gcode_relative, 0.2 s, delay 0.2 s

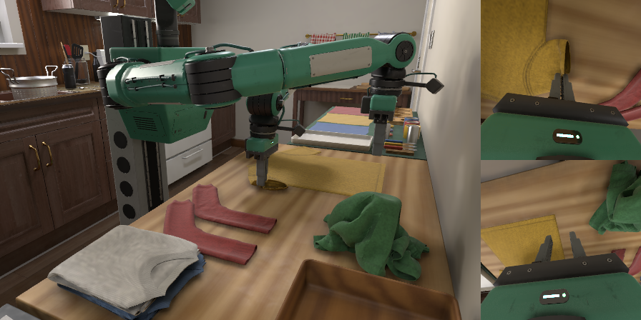R 745 -167 139, 0 0 -100, -1 -100 0, 36. L 472 -189 21, 0 -3 -100, 0 -100 3, 3. Base. Camera 775 -951 352, -41 86 -32, 90 43 -1

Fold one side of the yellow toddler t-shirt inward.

T1 G91 G1 X0.7 Y6.5 Z-18.1
T2 G91 G1 X0.7 Y4.1 Z9.4 A-2.0 B-0.1 C0.0 S1.3
